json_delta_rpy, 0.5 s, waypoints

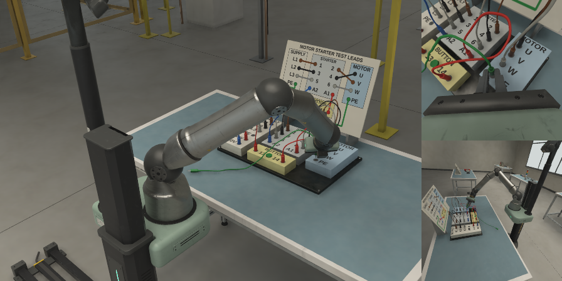R 618 -142 935, 50 50 -71, 71 -71 0, 12. Base. Camera -710 -1002 1888, 60 63 -49, 70 -71 -7

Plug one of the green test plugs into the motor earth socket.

{"arm": {"position": {"x": 0.0, "y": 0.0, "z": -14.0}, "rotation": {"roll": -0.2, "pitch": -0.3, "yaw": -0.3}, "grip": 0.00}, "base": {"forward": 0.0, "left": 0.4, "turn_left": 0.0}}
